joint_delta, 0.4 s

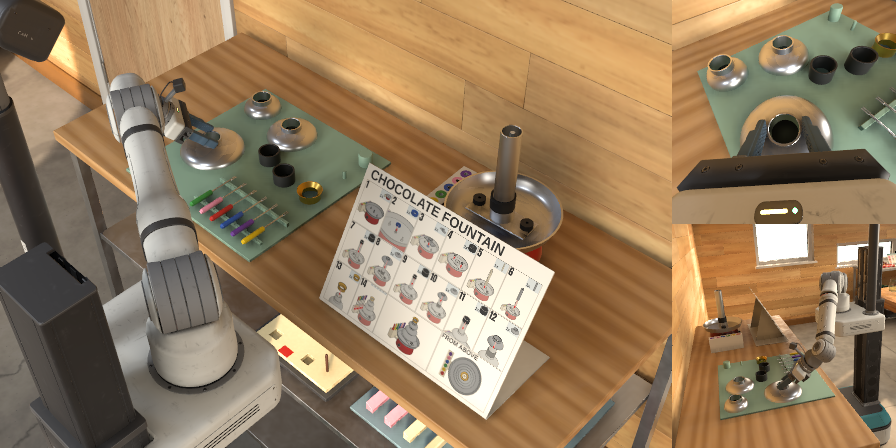R joints -63 74 51 -53 69 -61, 535 560 50, 65 -36 -67, -49 -87 -1, 50. Torso joints 532. Base. Camera -453 -906 1384, 50 53 -68, 71 -71 -3

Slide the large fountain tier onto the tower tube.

R500500500500500500492
